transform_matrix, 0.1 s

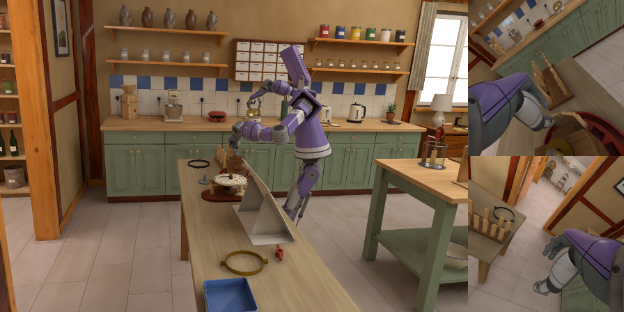R 372 -399 373, 0 0 -100, 97 26 0, 56, tips 15 11 125, 24 82 125, 6 82 125, -10 40 66. L 425 201 161, 2 -6 -100, -43 90 -6, 10, tips 14 -29 124, 15 -64 125, 7 -44 67, -10 -41 61. Base. Camera 100 2430 779, 14 -95 -27, -99 -16 5
right matrix: -0.260 0.965 0.001 0.372 0.965 0.260 -0.004 -0.399 -0.004 0.000 -1.000 0.373; gripper: 0.056; thumb: 0.015 0.011 0.125; index: 0.024 0.082 0.125; middle: 0.006 0.082 0.125; ring: -0.010 0.040 0.066
left matrix: -0.902 -0.431 0.017 0.425 -0.432 0.900 -0.058 0.201 0.010 -0.059 -0.998 0.161; gripper: 0.010; thumb: 0.014 -0.029 0.124; index: 0.015 -0.064 0.125; middle: 0.007 -0.044 0.067; ring: -0.010 -0.041 0.061
base: 0.000 0.000 0.000

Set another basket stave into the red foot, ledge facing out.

right thumb: 0.015 0.011 0.124; ring: -0.010 0.041 0.066
left matrix: -0.837 -0.547 -0.003 0.436 -0.545 0.835 -0.071 0.183 0.041 -0.058 -0.997 0.169; thumb: 0.014 -0.029 0.125; index: 0.015 -0.065 0.125; middle: 0.006 -0.044 0.071; ring: -0.010 -0.040 0.066
